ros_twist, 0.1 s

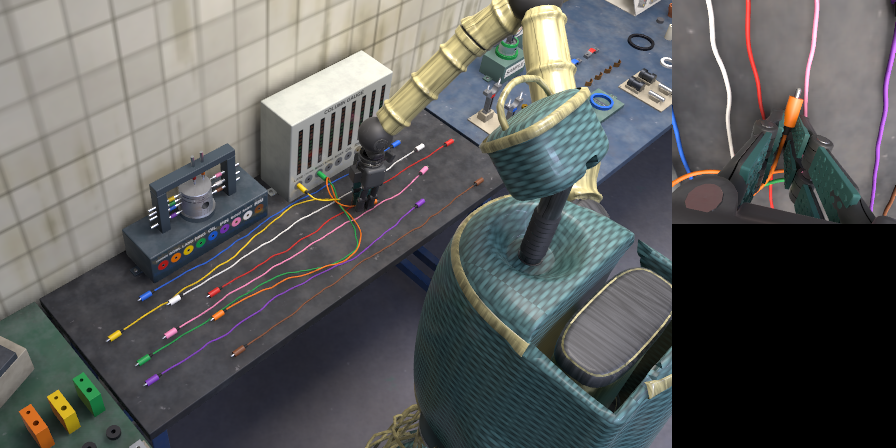R 610 -231 842, 1 4 -100, -94 35 1, 12. Base. Camera -266 881 2312, 44 -51 -74, -70 -71 7

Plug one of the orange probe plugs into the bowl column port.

twist: {linear: {x: -0.034, y: -0.070, z: 0.077}, angular: {x: 0.03, y: 0.04, z: 0.15}}
gripper: {position: 0.000}
cmd_vel: {linear: {x: 0.000, y: 0.000}, angular: {z: 0.00}}
